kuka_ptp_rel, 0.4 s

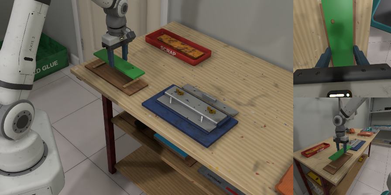R joints -37 26 106 0 48 -76, 470 306 847, 0 0 -100, -92 -39 0, 55. Torso joints 378. Base. Camera 139 -825 1586, 29 73 -62, 93 -37 1

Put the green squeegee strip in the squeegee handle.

PTP_REL {A1 10.06, A2 -2.50, A3 3.89, A4 -0.02, A5 -1.39, A6 -10.05}
GRIP(46.0)
